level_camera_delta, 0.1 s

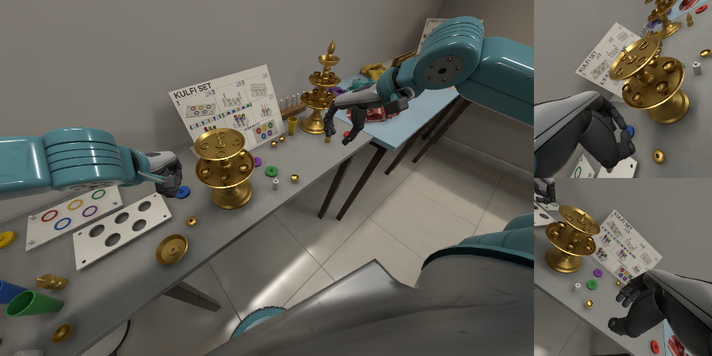R 182 275 376, -1 100 0, -59 -1 81, 30, tips 15 25 124, 24 70 125, 6 70 125. L -224 354 271, 0 100 0, 8 0 -100, 0, tips 18 -35 107, 19 -53 108, 6 -44 74. Base. Head -24 50. Camera 530, 0 76 65, 100 0 0

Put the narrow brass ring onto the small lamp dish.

R500500500500500500501t500501499i500500500m500500500 L500501500500500500501t500501500i499493500m500501501 B500500500
